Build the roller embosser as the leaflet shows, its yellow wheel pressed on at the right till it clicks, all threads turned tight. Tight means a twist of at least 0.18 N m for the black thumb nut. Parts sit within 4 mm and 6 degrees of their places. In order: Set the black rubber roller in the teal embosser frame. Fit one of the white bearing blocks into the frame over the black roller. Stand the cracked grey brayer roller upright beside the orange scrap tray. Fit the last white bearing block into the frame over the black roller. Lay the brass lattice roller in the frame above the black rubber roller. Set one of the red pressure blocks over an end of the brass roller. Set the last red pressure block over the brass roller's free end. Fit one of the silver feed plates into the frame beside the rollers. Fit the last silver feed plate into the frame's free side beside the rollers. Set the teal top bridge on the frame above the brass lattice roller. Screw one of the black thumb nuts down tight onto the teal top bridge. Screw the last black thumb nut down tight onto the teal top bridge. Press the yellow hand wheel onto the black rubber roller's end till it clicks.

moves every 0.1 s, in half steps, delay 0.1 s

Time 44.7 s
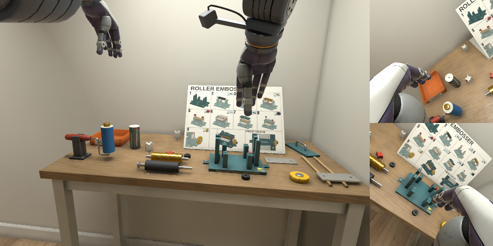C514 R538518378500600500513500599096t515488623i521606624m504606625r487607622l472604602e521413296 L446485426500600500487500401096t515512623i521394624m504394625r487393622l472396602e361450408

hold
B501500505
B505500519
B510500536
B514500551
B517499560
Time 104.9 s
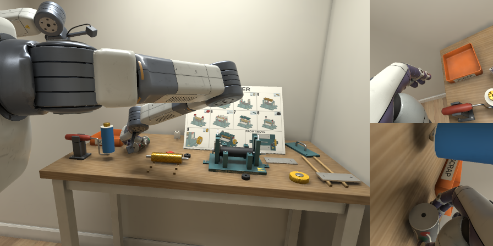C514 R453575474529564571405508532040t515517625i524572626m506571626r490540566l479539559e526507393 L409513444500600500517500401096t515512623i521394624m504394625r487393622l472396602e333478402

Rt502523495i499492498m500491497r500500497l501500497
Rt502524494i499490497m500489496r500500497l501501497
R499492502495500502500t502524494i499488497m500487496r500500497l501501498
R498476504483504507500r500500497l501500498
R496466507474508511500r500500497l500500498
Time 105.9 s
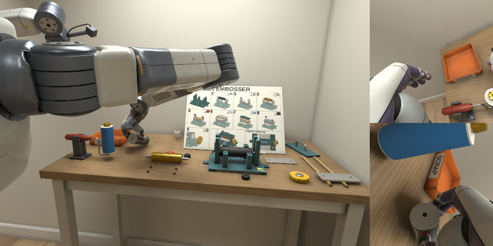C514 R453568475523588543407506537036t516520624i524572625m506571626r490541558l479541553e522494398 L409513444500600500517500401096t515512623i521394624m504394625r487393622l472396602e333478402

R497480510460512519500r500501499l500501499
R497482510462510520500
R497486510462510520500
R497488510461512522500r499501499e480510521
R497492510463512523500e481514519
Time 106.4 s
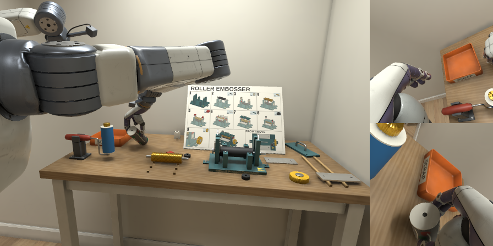C514 R452564477510599511410504544036t516520624i524572625m506571626r490542557l478542551e518494401 L409513444500600500517500401096t515512623i521394624m504394625r487393622l472396602e333478402

R499494511464510524500e481520519
R499496511466510525500e477522522
R500498509466512525500
R500502509464512524500
R499500511464510524500
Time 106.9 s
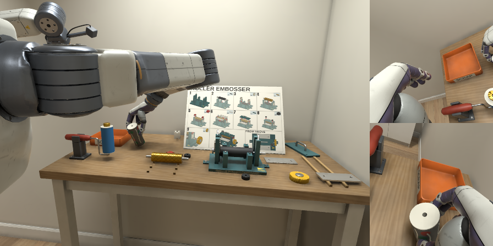C514 R450563478486596476415501553037t515520624i524571625m506571626r490542556l478542551e511501408 L409513444500600500517500401096t515512623i521394624m504394625r487393622l472396602e333479401

R500502509466510525500
R500502509466510525500e468544517
R501506507471510521500e469552520
R500512504475508516500
R501512503484504509500
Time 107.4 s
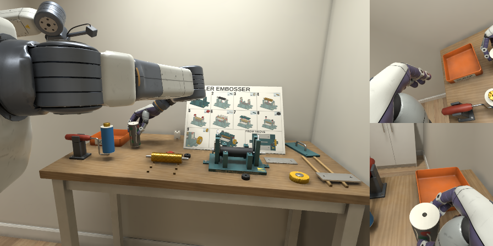C514 R450563480464580452420500560037t515520624i524571625m506571626r490542556l478542551e503512413 L409513444500600500517500401096t515512623i521394624m504394625r487393622l472396602e333478402

R499504502494502503500
hold
R500500500
hold
Re500508500
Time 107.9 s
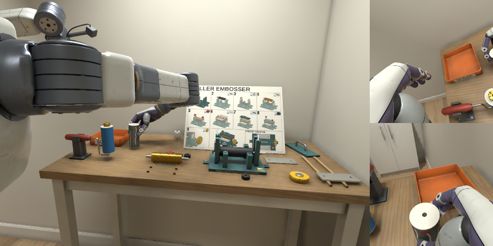C514 R449564480461576449421500561037t515520624i524571625m506571626r490542556l478542551e502513413 L409513444500600500517500401096t515512623i521394624m504394625r487393622l472396602e333478402

R500504500502500496500
R503506499506500494500
R503506499e507508492
R501506498
R500506500
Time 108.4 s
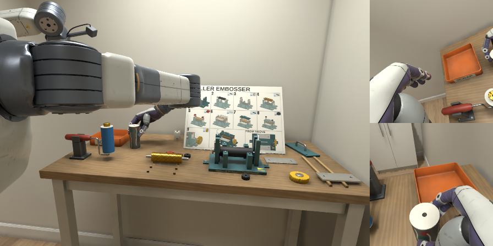C514 R450566480463579451421501561037t515520624i524571625m506571626r490542556l478542551e503515412 L409512444500600500517500401096t515512623i521394624m504394625r487393622l472396602e333478402

hold
hold
Rt500518496i499491498m500491497
R500502500t500506499i500497499m500497499
Rt500499500i500501500m500501500
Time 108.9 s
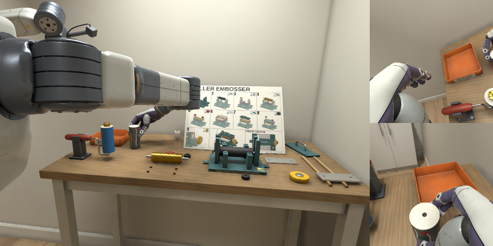C514 R450566480463579451421501561037t515519624i524571625m506571625r490542556l478542551e503515412 L409513444500600500517500401096t515512623i521394624m504394625r487393622l472396602e333478402

Rt500497500i500504500m500503500
Rt500496500i500505500m500505500
Rt500489500i500512500m500514500r500500503l501498502
Rt500492500i500509500m500511500r500499504l500499503
Rt500496500r500500505l501498506
Rr500500504l500499504
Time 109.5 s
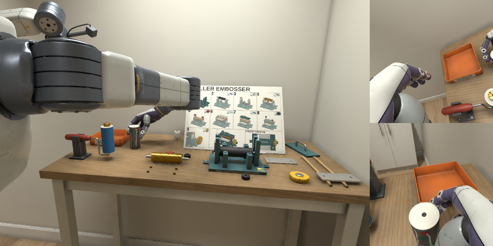C514 R450566480463579451421501561060t515509624i524583625m506584626r490542559l478540554e503515412 L409513444500600500517500401096t515512623i521394624m504394625r487393622l472396602e332478402

Rr500500503l500500503
Rr500500502l500500502
Rr500500502
hold
Rr500499501l501500501
Rr500499501
hold
R500498500r500499501
R503484506
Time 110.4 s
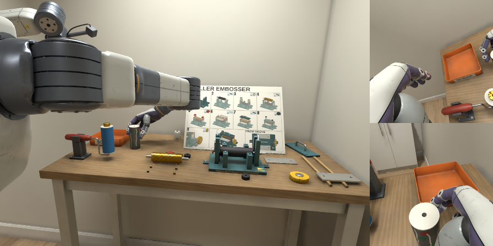C514 R450566480463579451421501561061t515509624i524584625m506585625r490541565l479539559e503515412 L409513444500600500517500401096t515512623i521394624m504394625r487393622l472396602e333478402

R509470512
R514462517501500498500
R517460518502502496500
R527462526509512491500
R540468531515522485500
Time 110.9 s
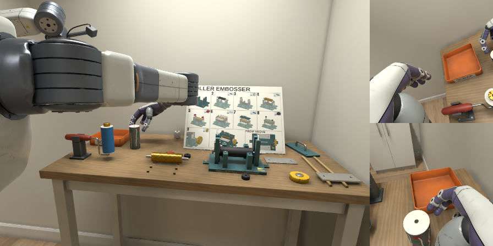C514 R454557485464581454423502564061t515509624i524584625m506585625r490540566l479539559e502511413 L409513444500600500517500401096t515512623i521394624m504394625r487393622l472396602e333478402

R553476536520532479500
R555482537524536477500
R546488532521532477500
R533492523516522483500e527476483
R517494514509512491500
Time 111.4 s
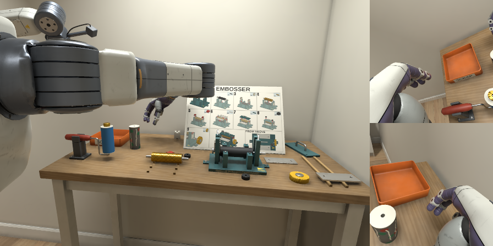C514 R466553494471593478443501582061t515509624i524584625m506585625r490540566l479539559e513504406 L409513444500600500517500401096t515512623i521394624m504394625r487393622l472396602e333478402

hold
hold
hold
R515506510505510491500t500506500i500493501m500494500
R531510523509522482500t500512500i500488501m500488500
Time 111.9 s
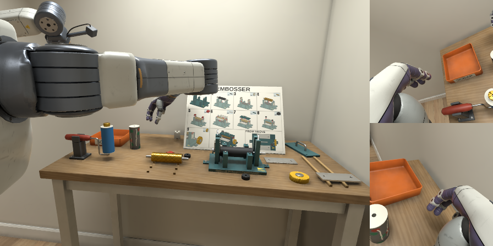C514 R468553495473595482447501585058t515510625i524582625m506583626r490540566l479539559e514503406 L409513444500600500517500401096t515512623i521394624m504394625r487393622l472396602e333479401

R547514535512534473500t500511500i500489500m500488500
R555518541515540465500t500506499i499497499m500497499
R559522546514542462500t500502500i500498500m500498500
R558522547512542461500t500504499i500496499m500496499
R558522549510542460500t501512498i499491499m500492498r500500497l500500498e462472529
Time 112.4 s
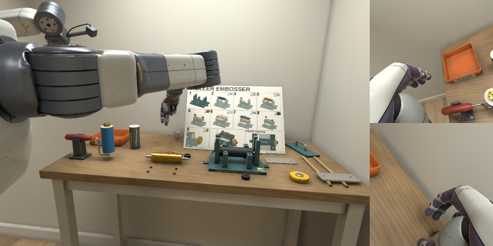C514 R483559506499600497479502598036t515521624i524571625m506572625r490540566l479539559e513497406 L409513444500600500517500401096t515512623i521394624m504394625r487393622l472396602e333479401

R554522547507540461500t500503500i500499500m500499500r501500500l500499500
R540526535505530469500t499497501i500504501m500503501r500500501l500500501
R525528520503518481500
R513520509503508490500
hold
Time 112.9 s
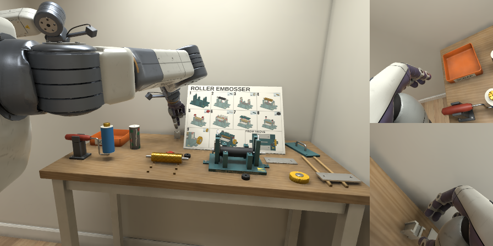C514 R493565514520598500502500600035t515523624i523572626m506572625r490540566l479539560e504496413 L409513444500600500517500401096t515512623i521394624m504394625r487393622l472396602e333478402

Rt500499500
hold
hold
R500518500500502500500
R500534500
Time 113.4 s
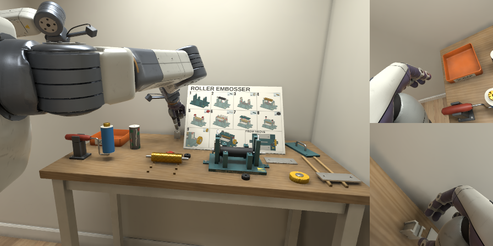C514 R493566514521598500502500600035t515522624i523572626m506572625r490540566l478539560e504497413 L409513444500600500517500401096t515512623i521394624m504394625r487393622l472396602e333478402

R500540500
R500534500
R500520500
hold
R500500500
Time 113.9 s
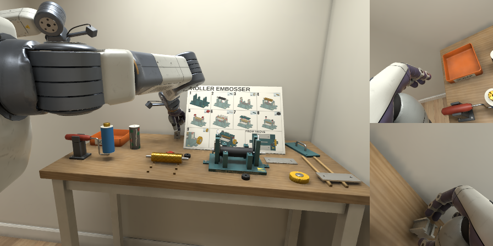C514 R493573514521598500503500600035t515522624i523572626m506572625r490540566l478539560e503500414 L409513444500600500517500401096t515512623i521394624m504394625r487393622l472396602e333478402

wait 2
Rt500505500i500494500m500495500
hold
Rt500505500i500494500m500495500
Rt500504500i500494500m500495500
Rt500504500i500494500m500495500
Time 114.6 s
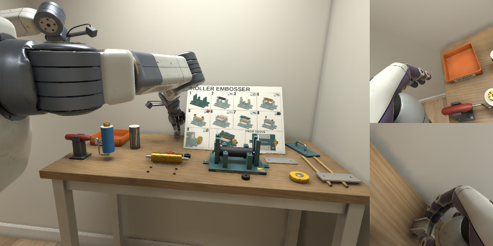C514 R493573514521598500503500600024t515527624i523565626m506567625r490540566l478539560e503500413 L409513444500600500517500401096t515512623i521394624m504394625r487393622l472396602e333478402

Rt500504500i500494500m500495500
Rt500499500i500498500m500495500
Rt500504499i500496499m500499499
Rt501513497i499493498m500496498r500500498l500500498
Rt502522493i498490496m500493496r500500497l501500497
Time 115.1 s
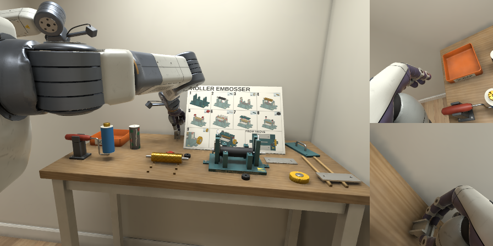C514 R493573514521598500503500600018t515528625i524561626m506562625r490540566l478539560e503500413 L409513444500600500517500401096t515512623i521394624m504394625r487393622l472396602e333478402

R500486500t503523492i498489496m499491496r500500497
R500460500i498488496m499490496r500500497l501501497
R501430498r500500497
R501406494498502499500r500500497l500500498e511450488
R503392486498504499500i498487495r500500497l500500498
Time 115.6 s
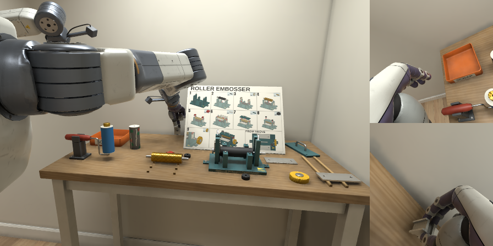C514 R494563514521598500503500600016t515531624i524561626m506562625r490540561l479540555e505494412 L409513444500600500517500401096t515512623i521394624m504394625r487393622l472396602e333478402

R504388480500504500500
R508392468500506500500r500501497l500501498
R513396455497510501500e531450464
R517408439496514500500
R518420424496518498500i498488496r500501499l500501498
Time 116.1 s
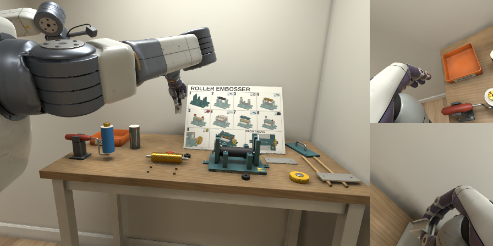C514 R496535506521598498509500600016t515530624i524560626m506562625r490541557l478541552e513481403 L409513444500600500517500401096t515512623i521394624m504394625r487393622l472396602e333478402

R523438410496520498500
R528458402496522498500
R533474397496526498500r499501499e552496437
R540484397496532498500e548500437
R551488400494536499500
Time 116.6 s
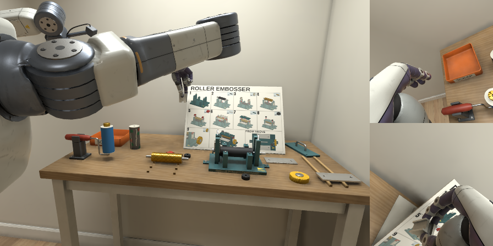C514 R503522481522597492529501596016t515530624i524560626m506562625r490542556l478542551e527479387 L409513444500600500517500401096t515512623i521394624m504394625r487393622l472396602e333478402

R562492406491542500500
R573496415491548500500
R584502425491552500500
R592504434491556500500
R598506441491558500500
